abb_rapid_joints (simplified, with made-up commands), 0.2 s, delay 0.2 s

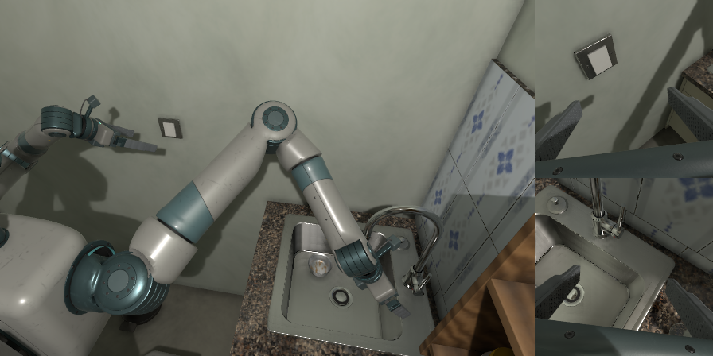R joints 116 25 105 120 -58 -55 81, 288 -793 187, 25 -51 -82, -90 -44 0, 128. L joints 76 27 -50 132 -126 99 55, 594 32 374, 67 -39 -63, -51 -86 0, 128. Torso joints 820. Camera -175 -542 949, 74 13 -66, 17 -99 0
T_ROB_R: MoveAbsJ [116.0,24.8,104.7,119.8,-57.5,-54.7,80.7], v10, fine, tool0;
T_ROB_R: g_MoveTo 128.0;
T_ROB_L: MoveAbsJ [76.1,27.2,-50.5,132.1,-125.6,99.2,55.2], v10, fine, tool0;
T_ROB_L: g_MoveTo 128.0;
Set_torso [819.7];

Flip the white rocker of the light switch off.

T_ROB_R: MoveAbsJ [116.0,24.9,104.7,119.7,-57.6,-54.7,80.7], v10, fine, tool0;
T_ROB_L: MoveAbsJ [76.1,27.2,-50.5,132.1,-125.4,99.2,55.1], v10, fine, tool0;
